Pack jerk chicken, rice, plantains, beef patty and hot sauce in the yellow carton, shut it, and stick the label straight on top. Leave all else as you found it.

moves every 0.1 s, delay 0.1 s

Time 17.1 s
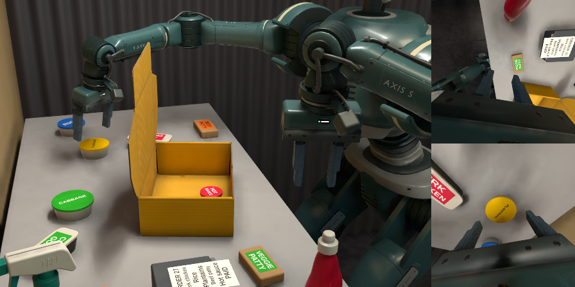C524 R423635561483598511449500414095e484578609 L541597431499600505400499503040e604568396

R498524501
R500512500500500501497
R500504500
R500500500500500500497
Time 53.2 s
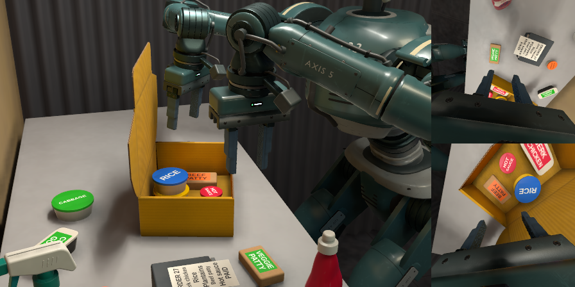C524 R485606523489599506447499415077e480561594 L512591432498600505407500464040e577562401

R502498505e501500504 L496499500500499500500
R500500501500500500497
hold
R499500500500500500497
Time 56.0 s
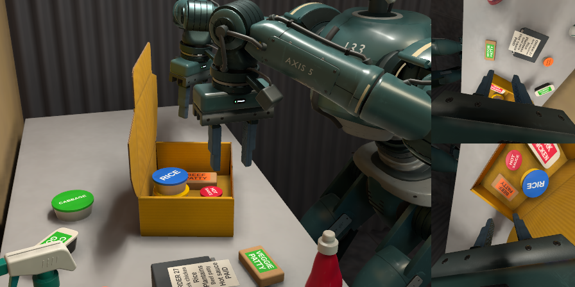C524 R489605527490599507439499421041e492561598 L507590433498600505405500470040e569562396

B494535443
B494536441
B494535441
B494534443
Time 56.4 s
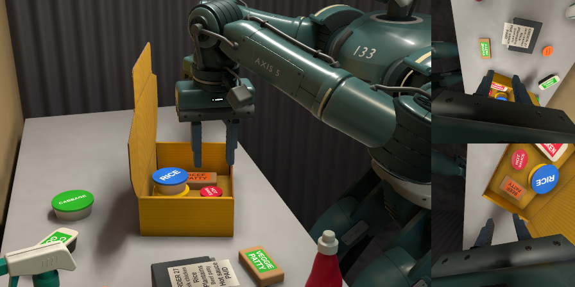C524 R497605531492599508427499432041e512561601 L500590435499600505401500486040e554562389

B495532447
B495528454
B496522464
B497515475
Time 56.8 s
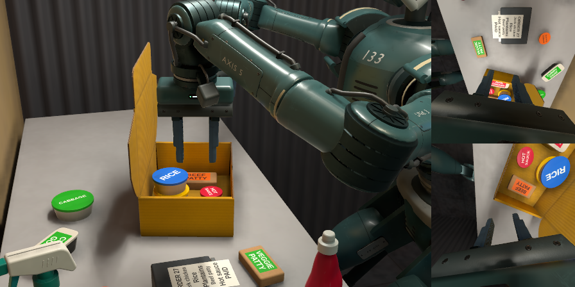C524 R505605534493599509418499443041e529561600 L493591438500600506400500501040e542562385

B498508486
hold
hold
hold
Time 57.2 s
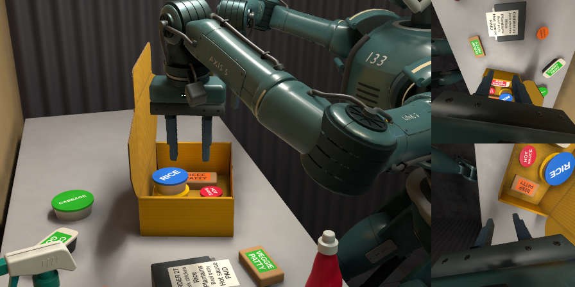C524 R507605534493599510416499446041e532561600 L492590440500600505400500504040e539562384

hold
hold
R494494504499502500500 L492497504
R486488508498505500500 L482495509e488491514
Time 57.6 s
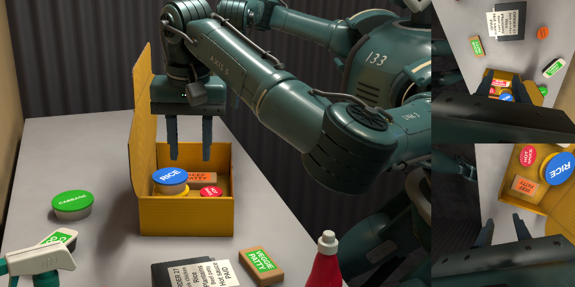C524 R506603535493599509415499448041e532561600 L490590440500600506400500504040e539562385

R476480513497510499500e505488503 L469491516e482483524
R470474515496514498500e506482501 L460488521e476483534
R465472514495517498500e503484497 L455486522e473486541
R463474511495518499500 L455487522499500501500
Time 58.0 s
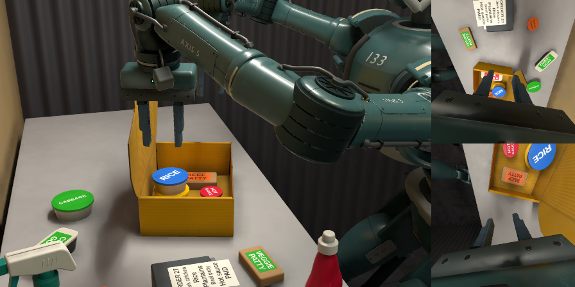C524 R495594540497600504407499464041e534555601 L476586448501600506400500504040e529555398

R462477507495518499500 L465491517
R460480505495518499500 L477497512
R457484504495517499500 L488500506
R456488505496516499500
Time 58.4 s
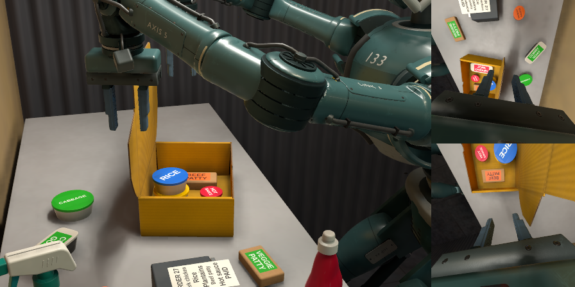C524 R478586543499600497401499489041e530553594 L465583453500600505400500505040e523553410

R463494504498512499500
R474499503499507500500 L500500500
R487502501
R495501501500501501500
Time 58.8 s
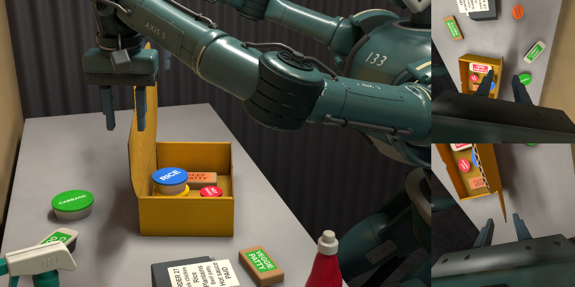C524 R467584544500600495400500501041e526552587 L465583453500600505400500504040e523553410

hold
R500500500
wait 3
R499500500
hold
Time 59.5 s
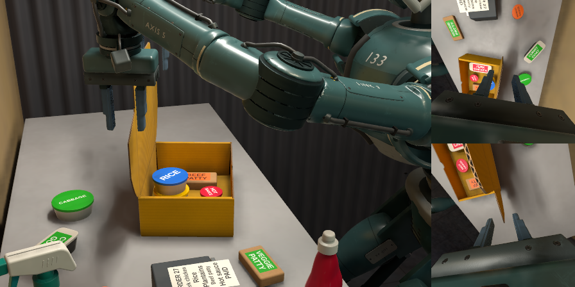C524 R467584544499600495400499501041e526552587 L465583453500600505400500504040e523553410

hold
hold
R501507500 L501507500500499500500
R501515500 L502514500500498500500
R500524500 L502523500500498499500
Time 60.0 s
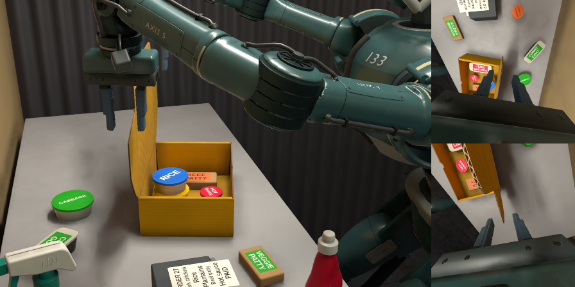C524 R467586544499600495400499501041e526554588 L465585453500600505400499504040e524555408

R500528500500500499481 L501527501500499499482
R500525499 L500526501
R500518499 L500519501
R500509499 L500509500
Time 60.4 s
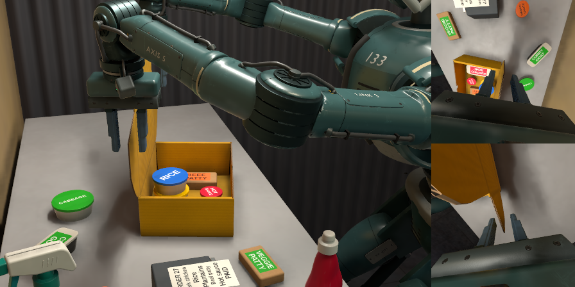C524 R466596544500600495400500501023e526558589 L466595454500600505400500502026e523560407

R500504500 L500503500
L500500500
R500500500499500500478 L500500500500500500478
hold
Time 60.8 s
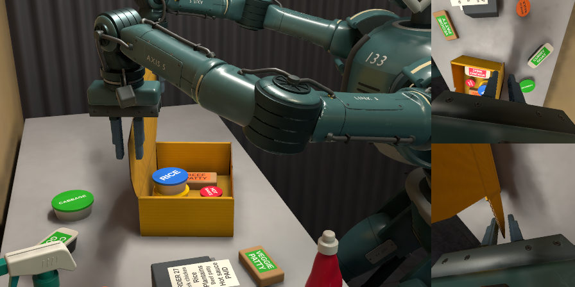C524 R466598544500600495400500501022e526559590 L466597454500600505400500502022e523560406

hold
hold
hold
hold
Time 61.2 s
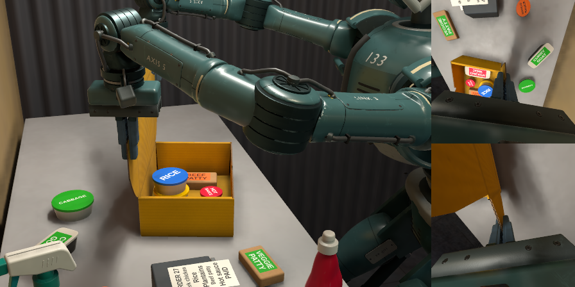C524 R467598544500600494400501501002e526559590 L466597454501600505400500502003e523560406

R500500500500501501500 L500500500501499501500e501496498
R501500500500504501500 L502500500501496501500
R503500500500508501500 L504500500501492500500
R506499499500513500500 L506500501501488500500
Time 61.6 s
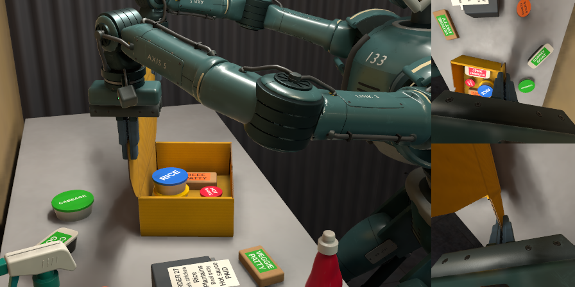C524 R467598544500600494400500505002e526559591 L466597454500600505400500498002e524559405

R508499499500517500500 L508500501501484500500
R509499498500519500500 L509500502501481500500
R509499498500519500500 L510500503501480500500
R509499497500520499500e504494504 L509500504501480500500
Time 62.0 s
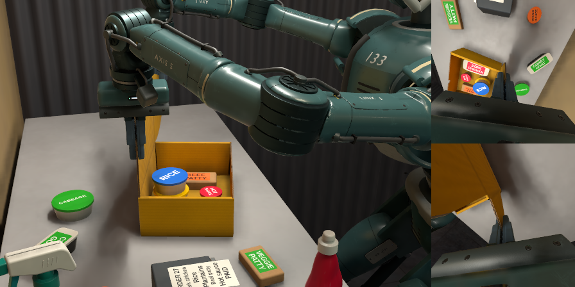C524 R470598544498600495404500528002e528559594 L469597454498600505403500475002e525559403

R509499496500520499500 L509500504501480500500
R509499495500520499500 L509500505501480500500
R508499495500520500500 L509500506501480500500
R508499494500520499500 L508500507501480500500e502496498
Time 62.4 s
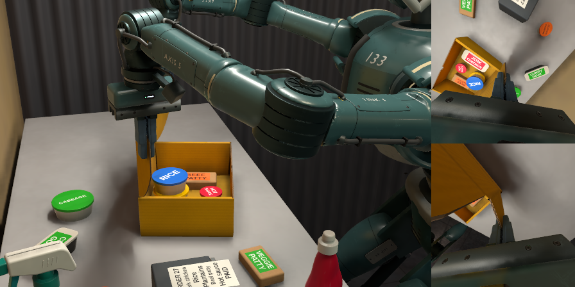C524 R474598542497600495415500553002e529557595 L473597455497600504414499449002e526559401

R507499493500521499500 L508500507501480500500e501496499
R507499493500521499500 L508500508501480500500e501495500
R507499493500520499500 L507500508501480500500
R506499492500519499500 L506500509500480500500
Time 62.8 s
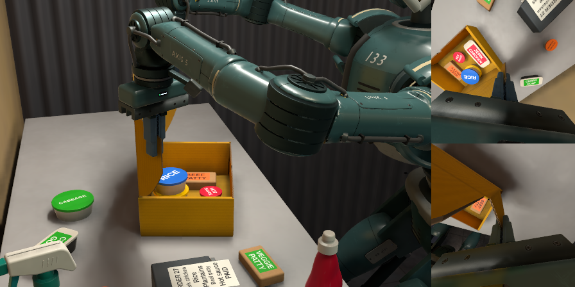C524 R477598539495600496434500575002e529556595 L476597458496600503433500426002e527557401

R506499492500520499500 L506500509500480500500
R505499491500520500500 L505500509500481500500
R505499491500520500500 L505500509500481500500
R504499491500520499500 L504500509500480500500
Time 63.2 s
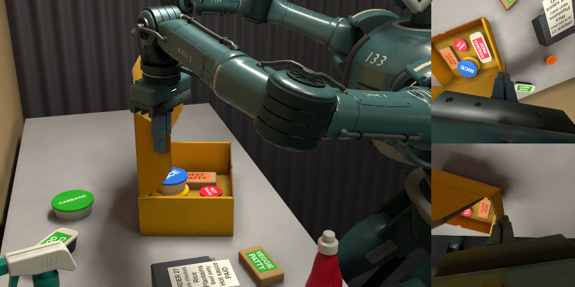C524 R479598536495600498458500591002e529555594 L478597461495600502456500410002e526557402

R503499490500520500500 L504500510501480500500
R504500490500519501500 L504501510501481502500
R505501491499518503500 L506502510501481504500
R508503491499517507500 L509504509501483507500
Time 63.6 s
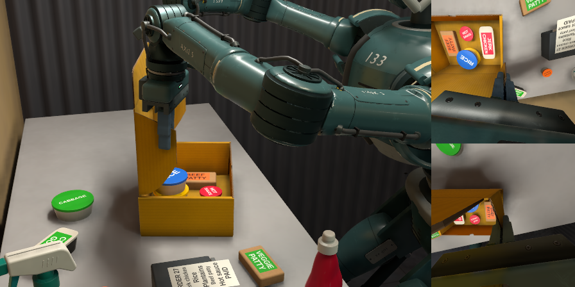C524 R481598532493600500485499599002e528553592 L480597465493600501483500401002e526556404

R511506492499515511500 L512507508502486511500e507495490
R513508494498512514500 L514509506502489514500e509497486
R514510496498509516500 L515511505502492516500
R514512498499505517500 L515513503502495518500
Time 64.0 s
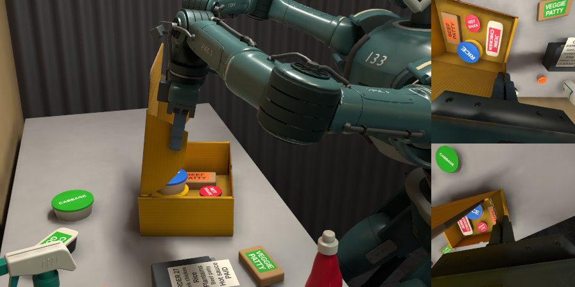C524 R485601529476597501505501600002e531553597 L485600468476597500503500400002e529555399

R515514499500502518500 L516515501501498518500
R515515500500500518500 L515517500501500518500
R513515500500500518500e505503508 L514517500501501517500
R510513500500500514500 L511514500501500513500
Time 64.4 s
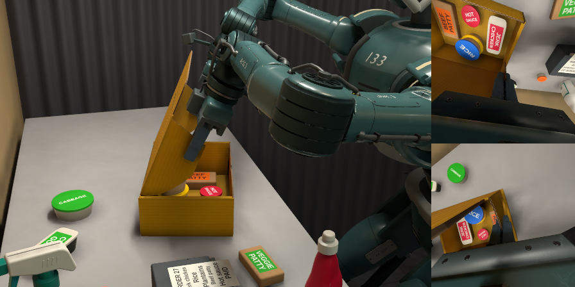C524 R491607529450586501507503600002e534555602 L490606469450586499506503400002e531557394

R506509499500500509500 L508510500501500509500
R503505499 L504506500
R501502500500500501500 L502503500
R501500500 L501502500501501499500
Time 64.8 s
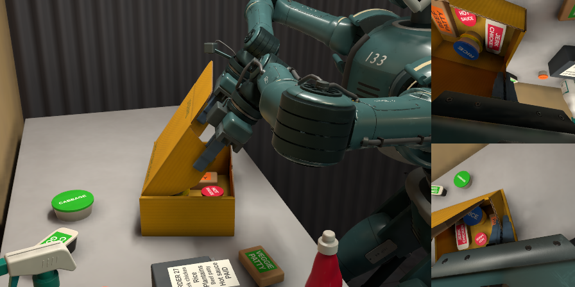C524 R493610529439580501507504600002e534556602 L493609469439579499506503400002e531559394

hold
hold
hold
R500500499500500499520
hold
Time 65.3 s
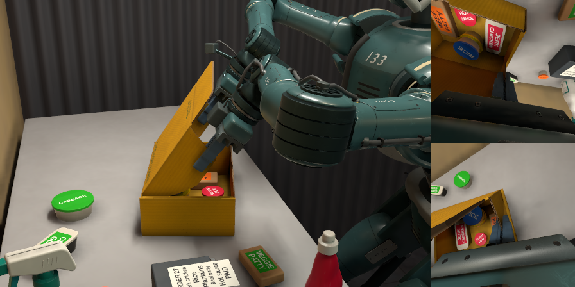C524 R493610529439579501507504600002e534556602 L493609468439579499505503400002e531559394

hold
hold
R500500500
hold
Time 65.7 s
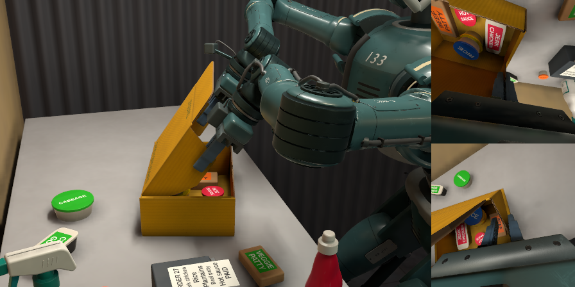C524 R493610529440580501506504600022e534556602 L493609468439579499505503400002e531559394

R501499501
R506492500
R513483500
R520474500498500499500
R523471501496501497518
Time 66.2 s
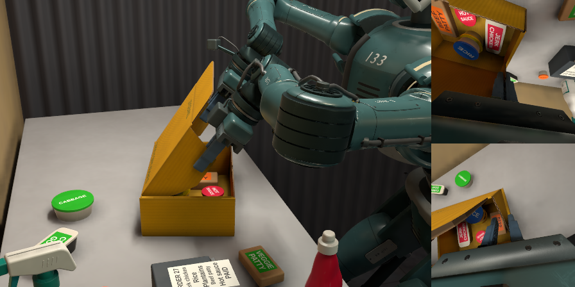C524 R497606529440580501506504600022e536553603 L493609468439579499505503400002e531559394

R518478504491501494500
R511489506487502491500
R506496508484502489500e524511526
R505497506483502488500e524511524
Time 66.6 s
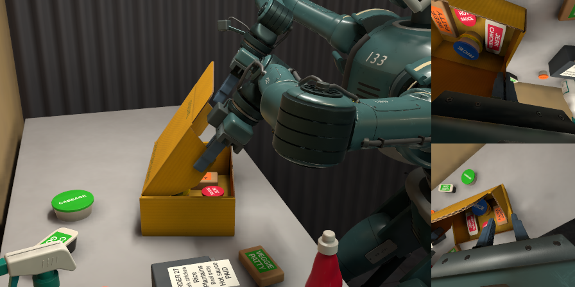C524 R504598531448585490510517598040e544554611 L493609468439579499505503400002e531559394

R505496506483502488500
R505496505484502489500
R504495505484502489500
R504495504484502489500
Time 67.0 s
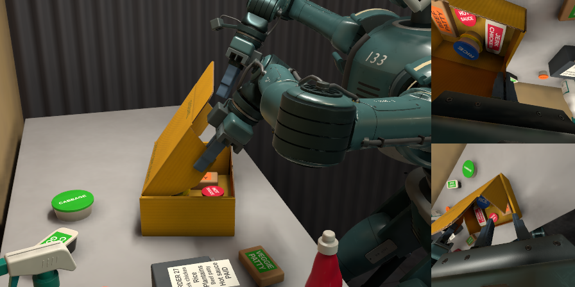C524 R506596533461587471517538591040e553559619 L493609468439579499505503400002e531559394

R504495504484502489500
R504494503484502489500
R503494503484502489500
R503493503484502489500
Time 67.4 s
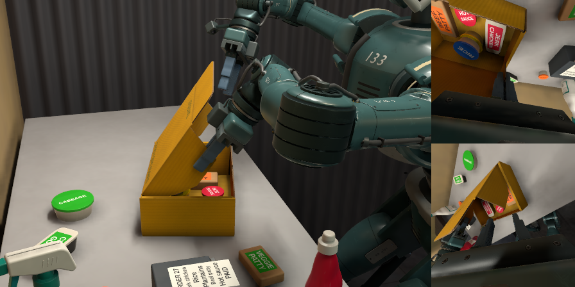C524 R507594534474584452527554579040e560564624 L493609468439579499505503400002e531559394

R502493503484502489500
R500492502483501488500
R498493502483501488500
R497493501484502489500
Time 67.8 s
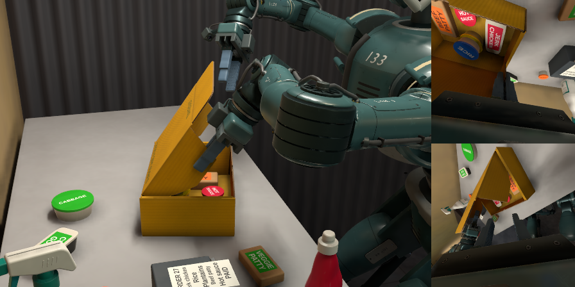C524 R508591536486573433539566564040e565568627 L493609468439579499505503400002e531559394

R496493500484502489500
R495492500484502489500
R494492500484502489500
R494493499484502489500
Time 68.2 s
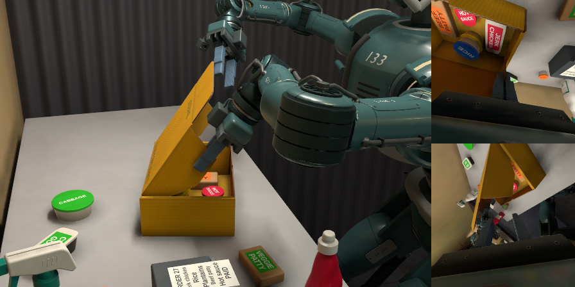C524 R506588536494557418551572547040e566571627 L493609468439579499505503400002e531559394

R494493499484502489500
R493493499484502489500
R492493499484502488500
R492493499483502488500
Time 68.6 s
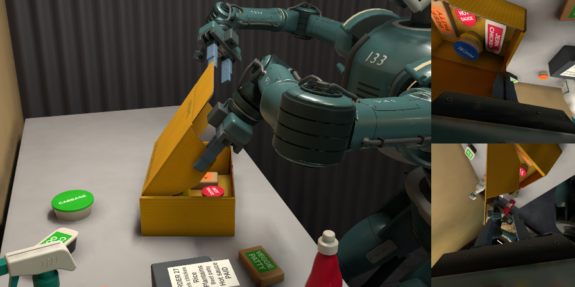C524 R503585535499538407564571528040e565574627 L493609468439579499505503400002e531559394

R491492499483502489500
R491492499484502489500e495505498
R489491499484502489500
R489491498485502490500
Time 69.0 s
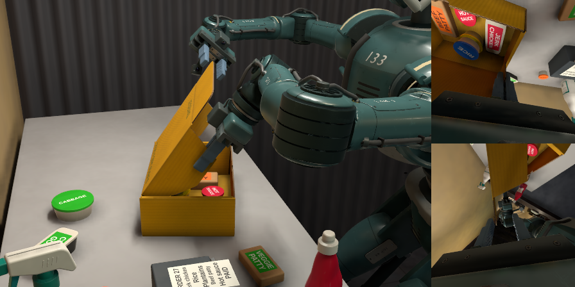C524 R500582535501515401576564510040e563577626 L493609468439579499505503400002e531559394

R492494490489501492500
R496497481493501495482
R498498476
R499499478
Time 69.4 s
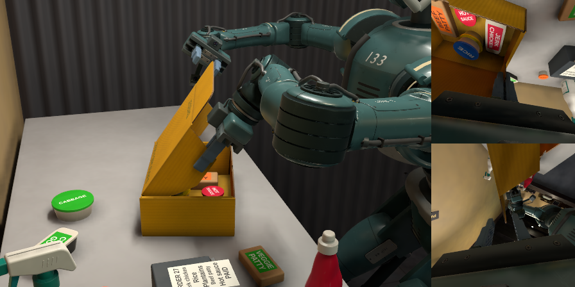C524 R497579530500500400582557500031e559580624 L493609468439579499505503400002e531559394

R500500486
hold
hold
R500500500500500500478
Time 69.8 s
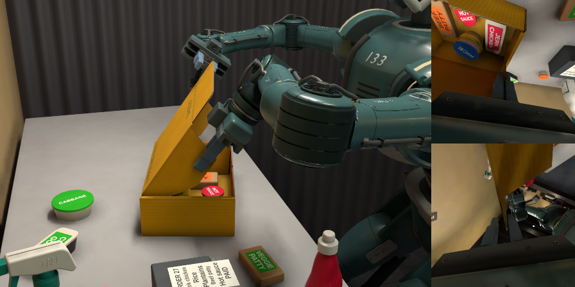C524 R496579525500500400582557500022e557580623 L493609468439579499505503400002e531559394

hold
hold
hold
hold
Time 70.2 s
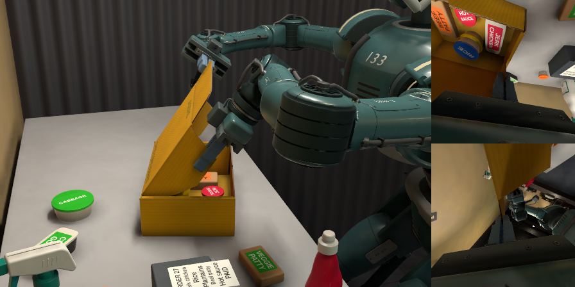C524 R497580525500500400582557500002e557580623 L493609468439579499505503400002e531559394

hold
L500502500501501499522
hold
hold
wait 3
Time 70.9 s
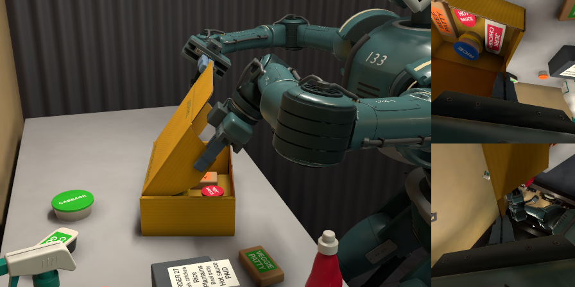C524 R496579525500500400583556500002e557580623 L493609468440580499505503400006e531559394

R501500500 L500500500
hold
hold
hold
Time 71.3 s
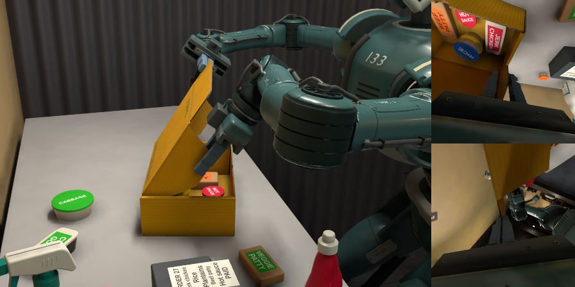C524 R496579525500500400582557500002e557580623 L493609469440580500505504400024e531559393

L503495500
L509488500
L515479497e507485497
L520471493
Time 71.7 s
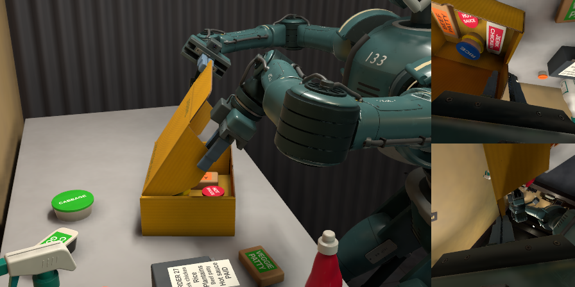C524 R496579525500500400582557500002e557580623 L496605468440580501504504400024e533556393

L514473489498504502476
L498484486496511503500
L485492486495517505500
L480494488495518505500
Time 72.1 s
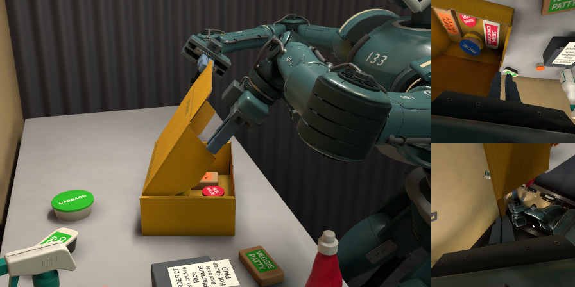C524 R496579525500500400582557500002e558580623 L497597463437577506491499400002e540555385

L481495491495518505500
L481495492494518506500
L483496493494518506500
L483496494495518506500
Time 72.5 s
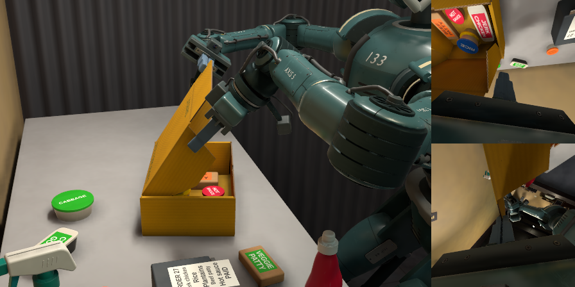C524 R496579525500500400582557500002e558580623 L489594459434573517463488408000e547559379

L484496496495518505500
L484497497494518505500
R501501500500500502500 L484498499494518506500
R503502500500500505500 L484500500495518506500e506502496
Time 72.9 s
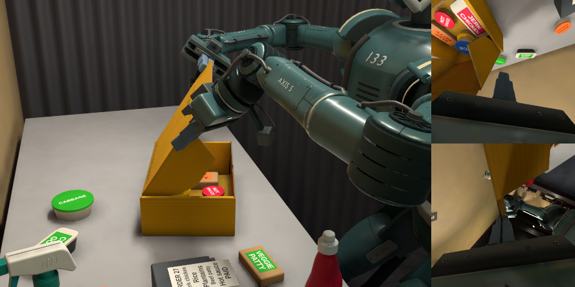C524 R496579525500500400582557500002e558580623 L483593458435571527444479420000e551562375

R506504500500500510500 L484501501495518506500
R508506500500500514500 L485501502495518506500
R509508500500500518500 L485502504494518505500
R509509500500500519500 L486503505494518505500
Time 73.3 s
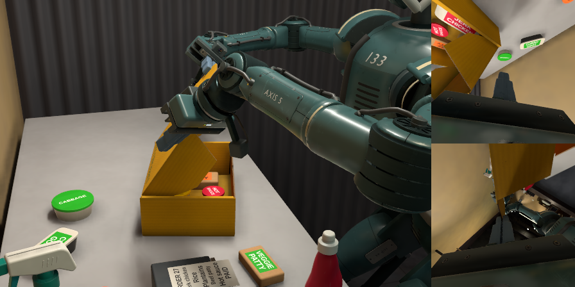C524 R499581525500500400570571500002e560582624 L476594459438568538428469439000e551562375

R509510500500500520500 L487504507494518506500
R508510500500500520500 L488505507494518506500
R507510500500500520500 L488505508494518506500
R507511500500500520500 L489505508495518505500
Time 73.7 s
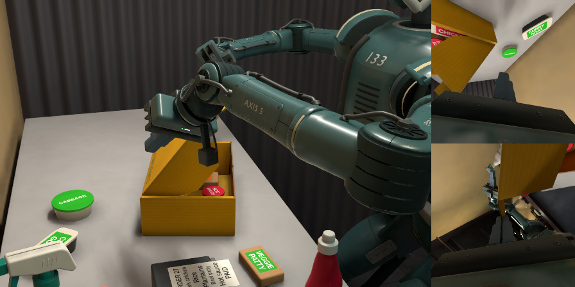C524 R503585525499500400549587500002e563584625 L471596462444568548417458462000e548564377

R506511500500500521500e504502501 L490505509495518505500
R506512500500500521500 L490506509494518506500
R505512500500500520500 L491507510494518506500
R505512500500500520500 L492507510494518505500
